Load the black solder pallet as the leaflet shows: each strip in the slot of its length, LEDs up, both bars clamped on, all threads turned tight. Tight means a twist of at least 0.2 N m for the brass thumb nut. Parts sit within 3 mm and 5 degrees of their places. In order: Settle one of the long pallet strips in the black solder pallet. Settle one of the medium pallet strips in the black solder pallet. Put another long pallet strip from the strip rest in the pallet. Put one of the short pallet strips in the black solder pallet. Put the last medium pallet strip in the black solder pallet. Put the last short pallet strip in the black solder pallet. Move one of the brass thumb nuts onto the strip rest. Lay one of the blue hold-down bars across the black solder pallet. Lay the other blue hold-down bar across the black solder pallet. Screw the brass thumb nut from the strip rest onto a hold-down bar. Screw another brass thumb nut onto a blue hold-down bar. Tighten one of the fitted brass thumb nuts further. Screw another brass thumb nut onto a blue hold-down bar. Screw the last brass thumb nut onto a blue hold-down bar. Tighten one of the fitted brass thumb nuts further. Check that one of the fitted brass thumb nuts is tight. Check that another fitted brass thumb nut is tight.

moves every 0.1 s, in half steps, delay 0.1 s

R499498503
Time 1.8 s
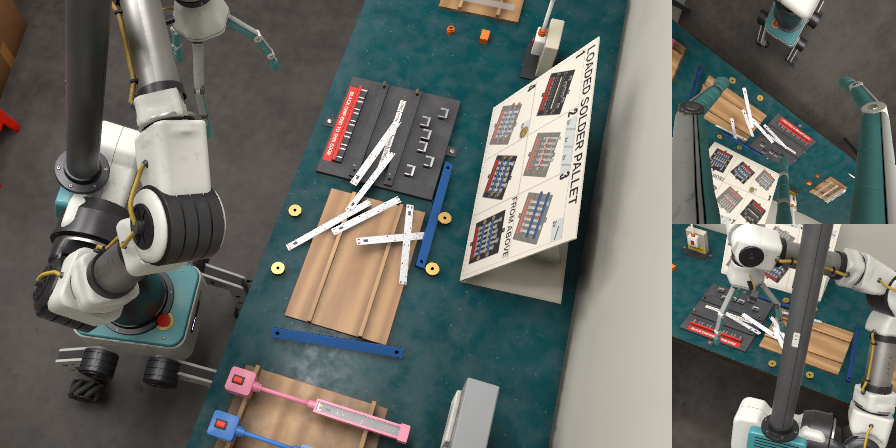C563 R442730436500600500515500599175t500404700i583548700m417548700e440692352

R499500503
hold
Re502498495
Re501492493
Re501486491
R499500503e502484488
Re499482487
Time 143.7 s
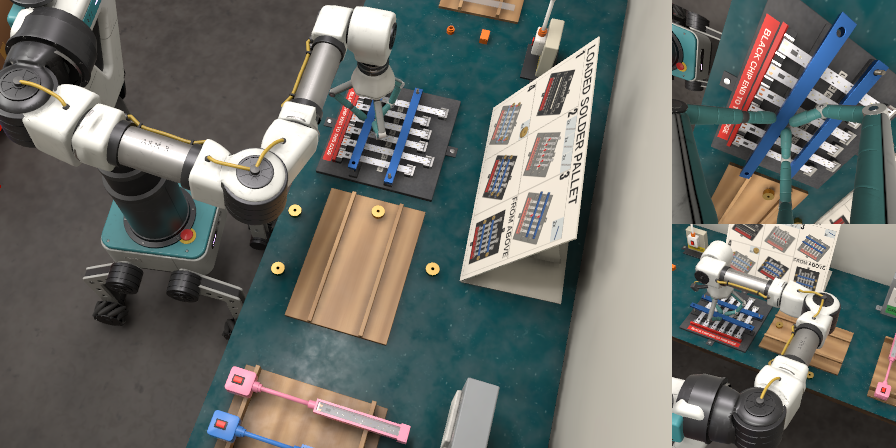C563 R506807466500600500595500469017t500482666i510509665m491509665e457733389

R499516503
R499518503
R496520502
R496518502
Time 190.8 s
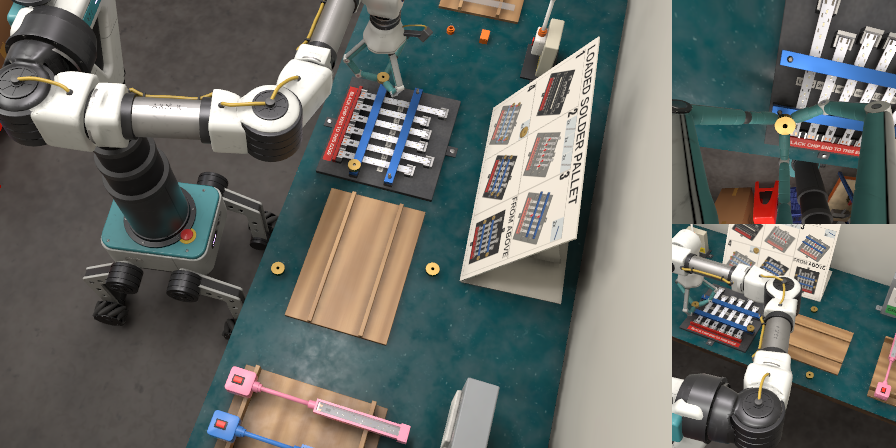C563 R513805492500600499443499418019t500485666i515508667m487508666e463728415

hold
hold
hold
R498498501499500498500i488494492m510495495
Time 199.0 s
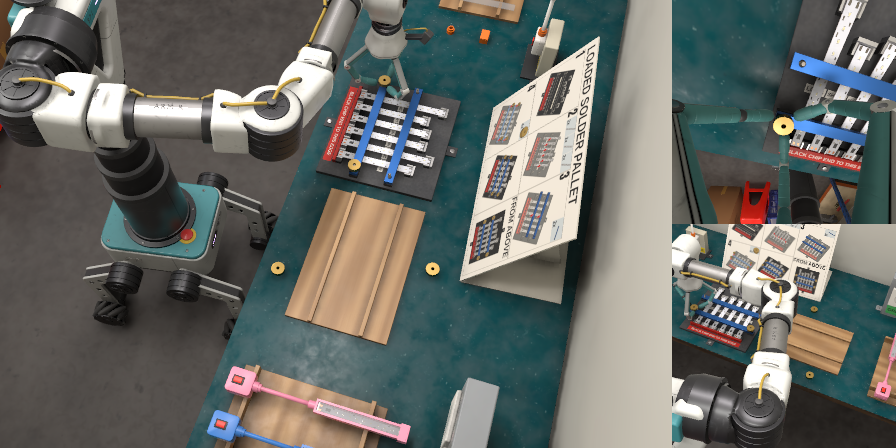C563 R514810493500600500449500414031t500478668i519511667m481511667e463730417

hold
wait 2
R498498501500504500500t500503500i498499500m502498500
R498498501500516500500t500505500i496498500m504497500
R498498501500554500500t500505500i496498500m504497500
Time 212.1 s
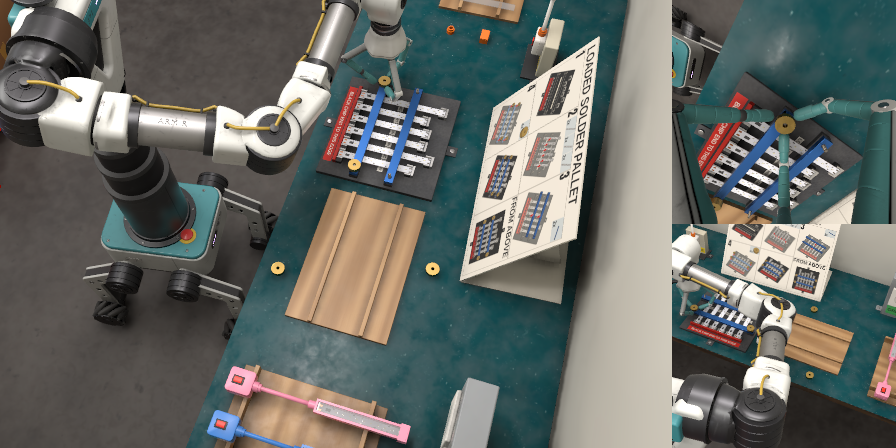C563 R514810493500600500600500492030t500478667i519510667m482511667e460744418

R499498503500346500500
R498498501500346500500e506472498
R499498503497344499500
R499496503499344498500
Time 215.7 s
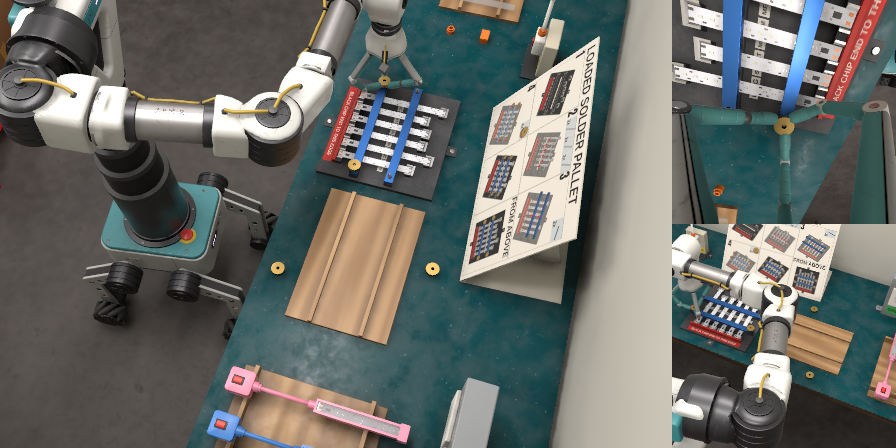C563 R514810493500600500425500566018t500485666i514506666m486510667e462734416

R499496503500656500500
R499496503500654500500e499514507
R499496503500654500500
R501496502500654500500
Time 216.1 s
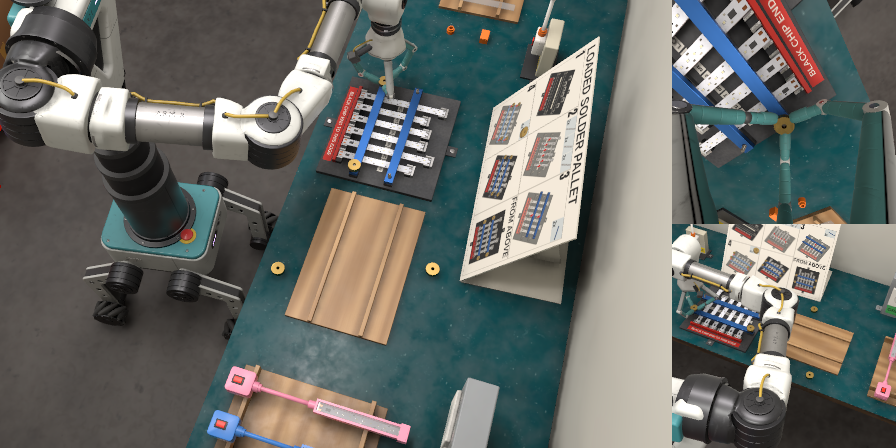C563 R514810493500600500499500600018t500485666i514506666m487510667e462737417

R501496502500656500500
R500496500500656500500i484496492m514487491e497518508
R500496500500656500500
R500496500500656500500
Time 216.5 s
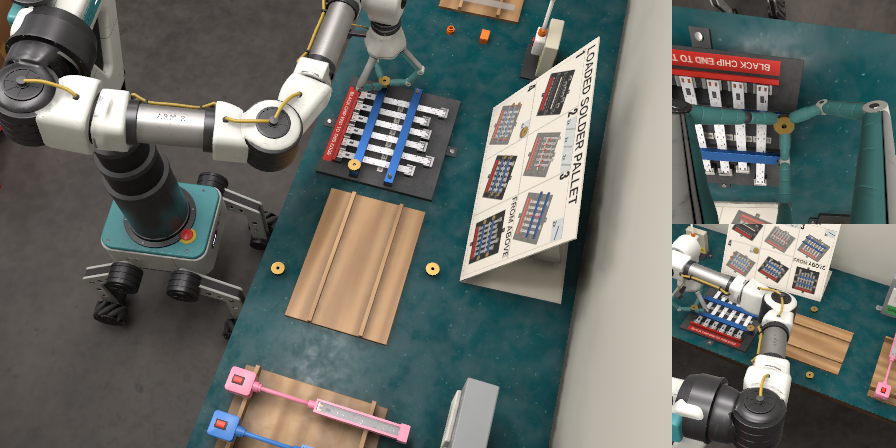C563 R514810493500600500575500567018t500485666i514506666m486509667e461740417

R500496500500656500500
R500498500500654500500e495522509
R499498498500654500500
R499498498500654500500
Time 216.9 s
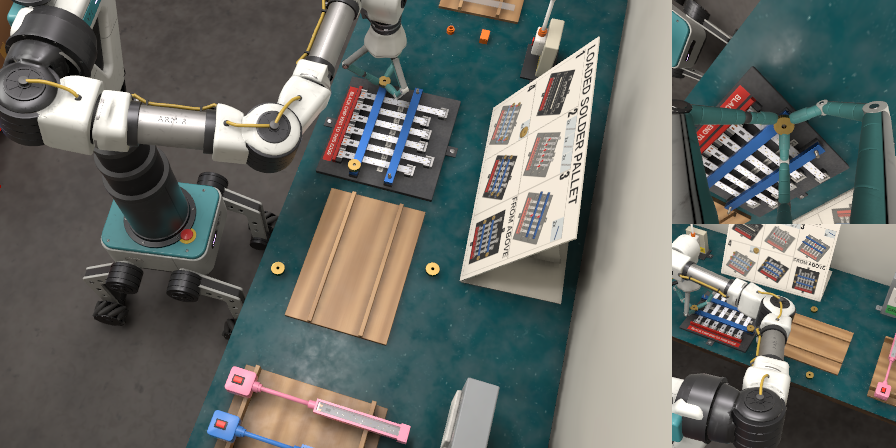C563 R514810494500600500599500488018t500485666i513507666m486509667e460744418

R499498498500656500500
R499496498500656500500e492528512
R497496499500656500500i484496491
R497498499500656500500
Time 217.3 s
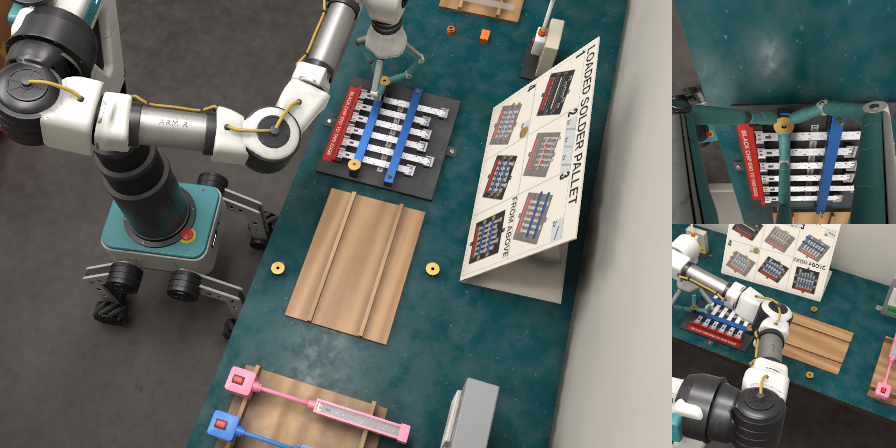C563 R514810493500600500557500418018t500485666i513507666m486509667e459748420

R497498497500648500500e488530514
R497496497499608498500
R495496498499562498500
hold
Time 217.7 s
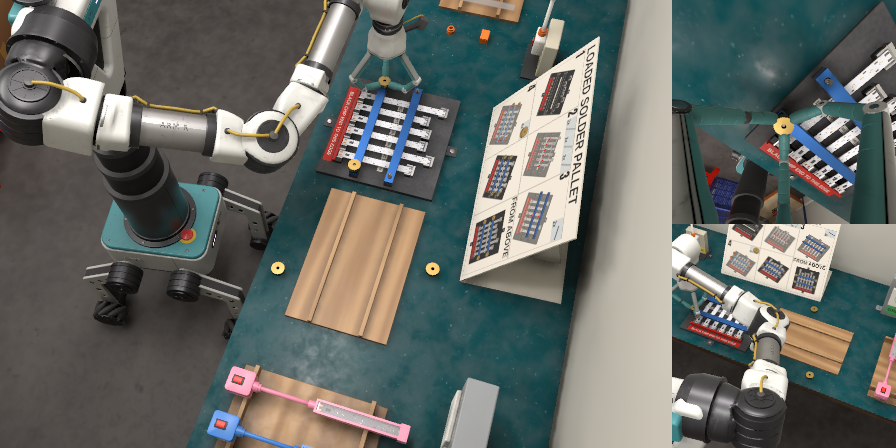C563 R514810493500600500488500401018t500485666i513507666m486508667e458753422

R496496500
hold
hold
R496496500500496500500t500509495i488497493m512491493
R496496500500484500500t500503498i495499498m504497498
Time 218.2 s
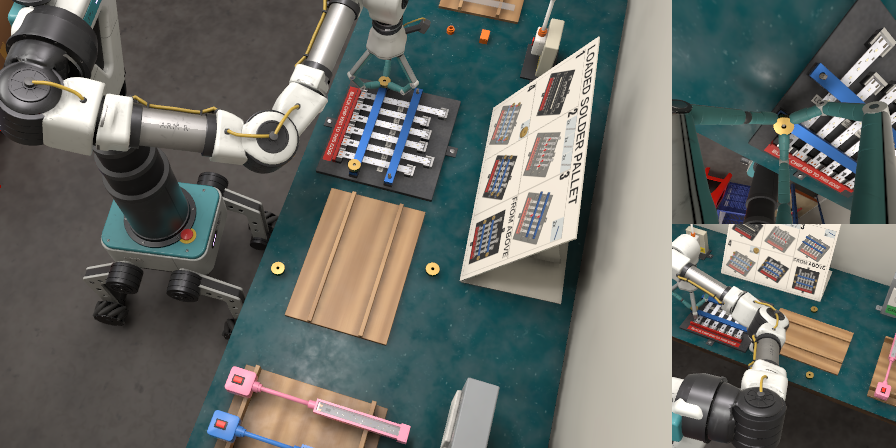C563 R514810493500600500481499402018t500485666i513507666m486509667e457753423

R496498500500446500500t500499500i500500501m500500501
R496498500502402499500t500499500i501501500m499500500
R496498500502370499500t500499500i501501500m499501500e510472483
R497498499500354500500t500499499i501501499m499501499
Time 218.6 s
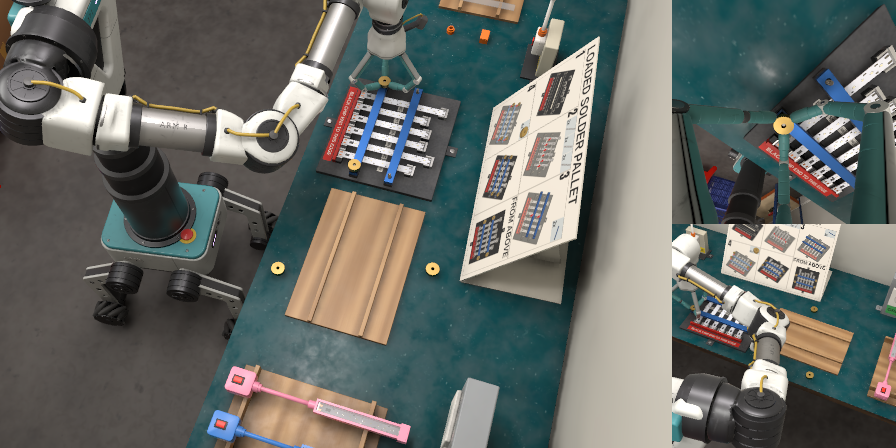C563 R514810493500600500503500400022t500482667i515508667m484509668e458752422

R498498501500350500500t500497499i503501499m498502499
R496498502500348500500t500497500
R496498502500348500500t500498500e511468489
R498498501500348500500t500499501m499500501
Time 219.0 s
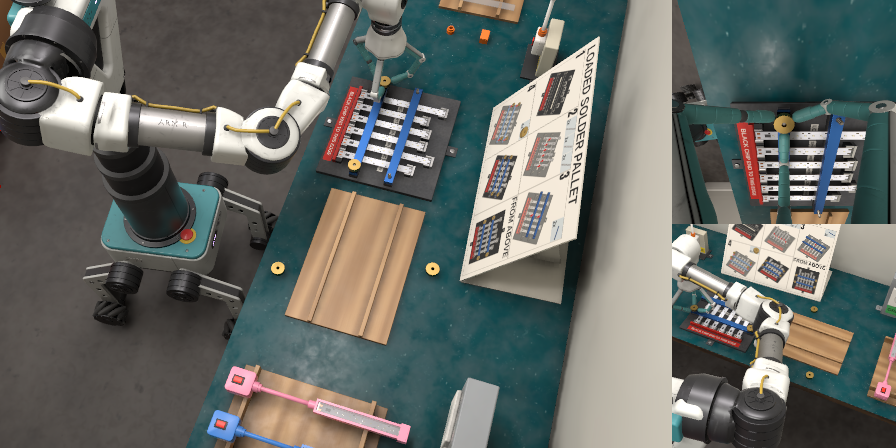C563 R514810493500600500574500433028t500479666i517510666m482511667e459747420

R498498501500348500500i501501501
R498498501500348500500
R498500501500348500500e507474495
R499498503500346500500
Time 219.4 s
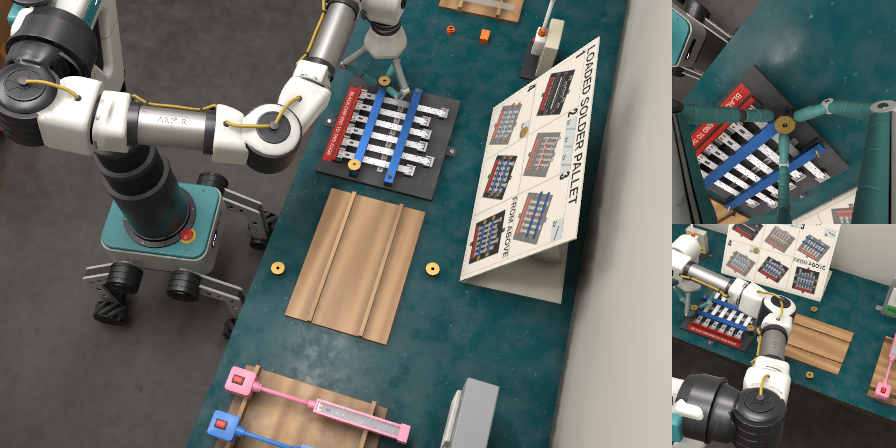C563 R514810493500600500599500510031t500478667i518511667m481511668e461743418

R499498503500346500500
R497498503500346500500
R498498501500348500500e504478498
R498498501499348498500
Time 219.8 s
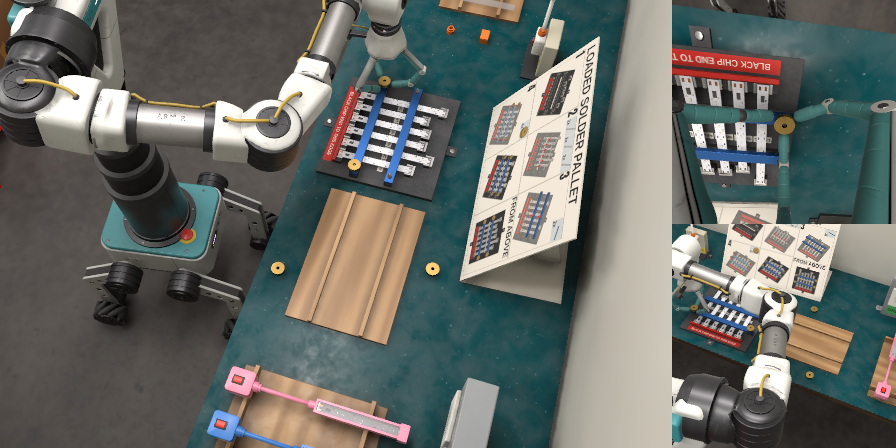C563 R514810493500600500559500581031t500478667i519511667m481511668e461739417

R498498501499348498500
R496498502497348499500
R498498501498348501500e503482503
R499498503498346501500
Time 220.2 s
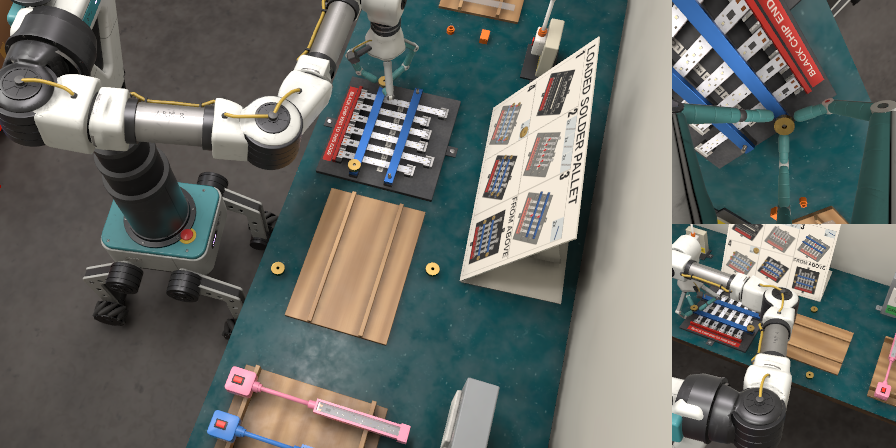C563 R514810493501600500480500598031t500478667i519511667m481511668e462736416

R499498503500346500500
R497498503500346500500e502484499
R496498502500348500500
R496498502499348498500
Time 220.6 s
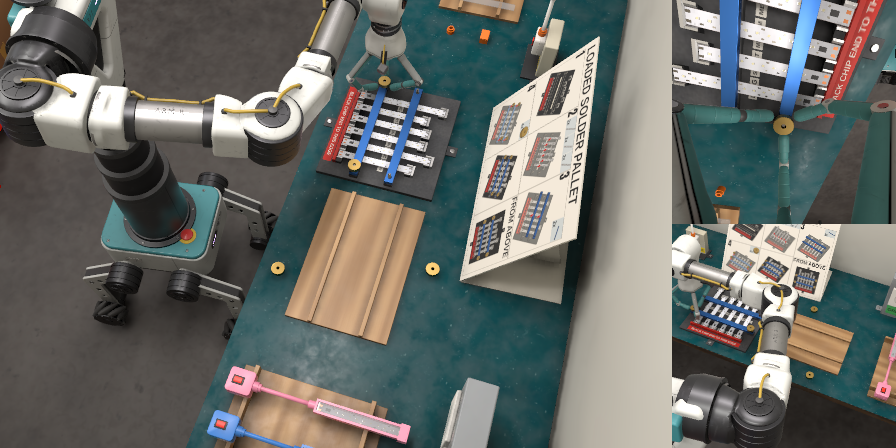C563 R514810493500600500414500550031t500478667i519511667m481511668e462734416

R498498501499348498500
R498498501499348498500e503484501
R498498501500348500500
R498498501500354500500
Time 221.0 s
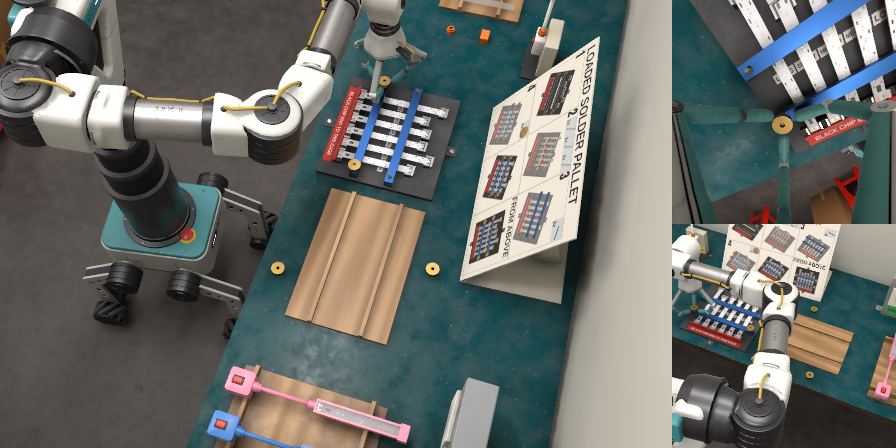C563 R513810493500600500405500470031t500478667i519511667m481511668e463732416

R498500501500394500500
R499498503500438500500
R499498503
hold
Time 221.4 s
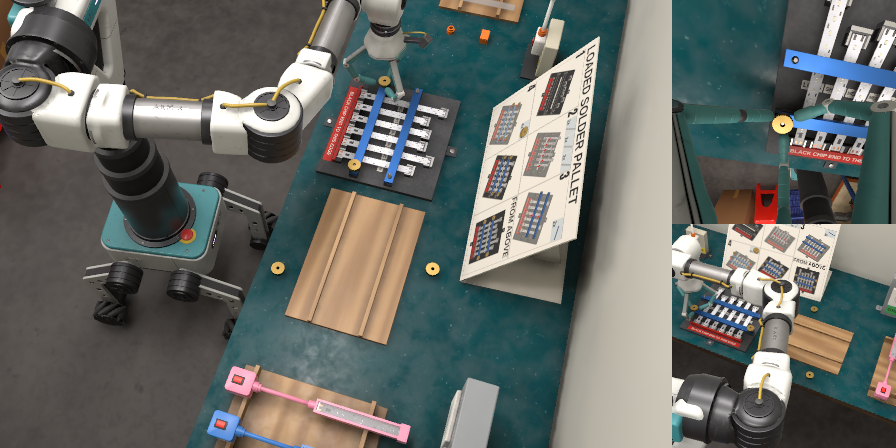C563 R513810493500600500442500419031t500478667i519511667m481511668e463730416

hold
hold
Rt500502501i498499501m503499500
R498498501499502498500t500504501i496498501m505498500
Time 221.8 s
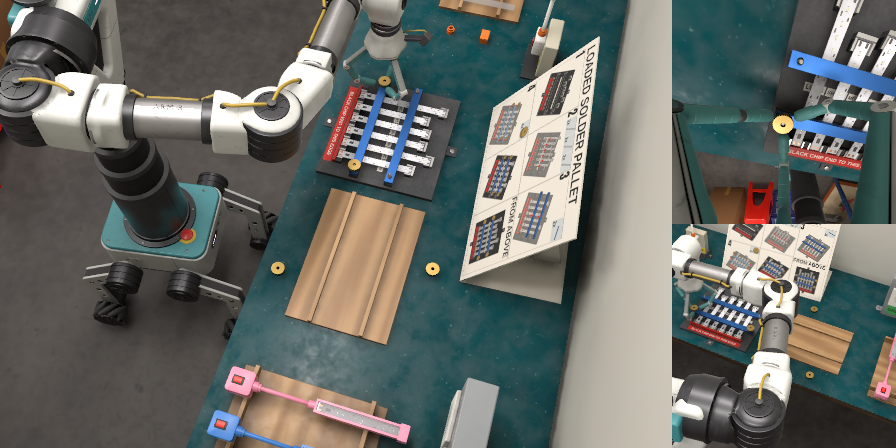C563 R514810493500600500445500416031t500478667i519511667m481511668e463730416

R498498501499504498500t500505500i496497500m505497500
R498498501500506500500t500506500i495497500m504497500
Rt500500499i499499500m501499500
R498498501500512500500t500506496i494496496m506496496
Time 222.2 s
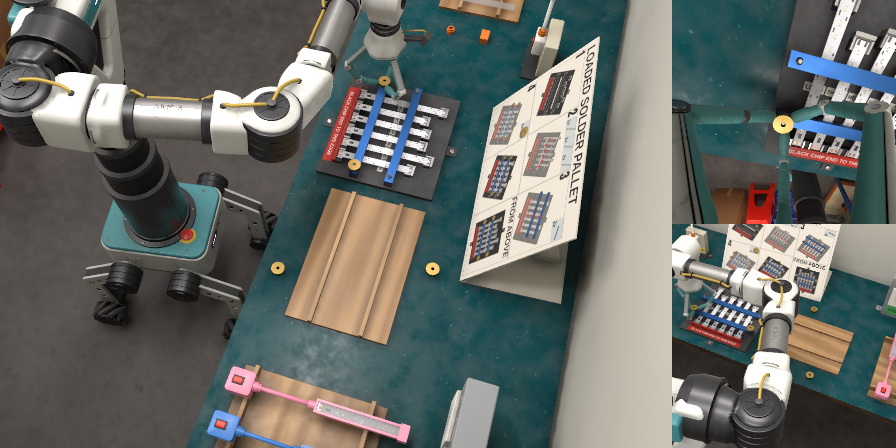C563 R514810493500600500443501418022t500482669i515509669m486508668e463730416

R498500501500546500500t500512493i488493492m512493492
R498498501500588500500t500516490i483491489m517490489e499504503
R498498501500620500500t500515491m515490490
R498496501500634500500
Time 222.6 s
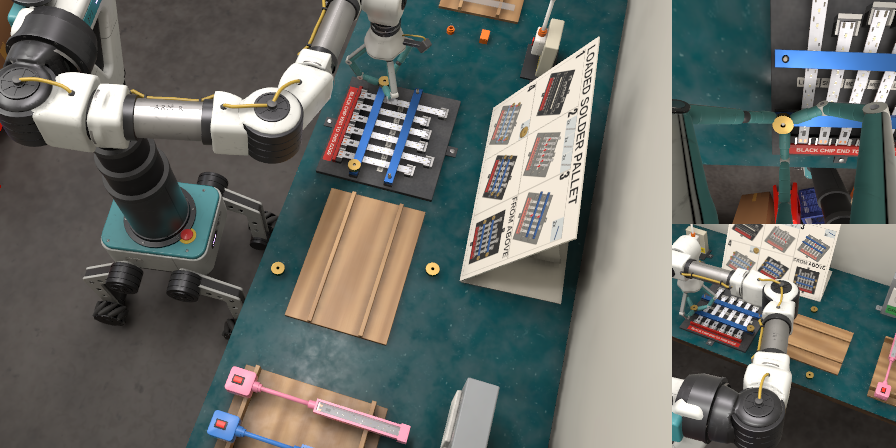C563 R514810493500600500423500437018t500483667i513508667m488508666e463731416

R498496501500640500500i486490491
R498496501500642500500e499510503
R498496501500644500500
R497496499500644500500
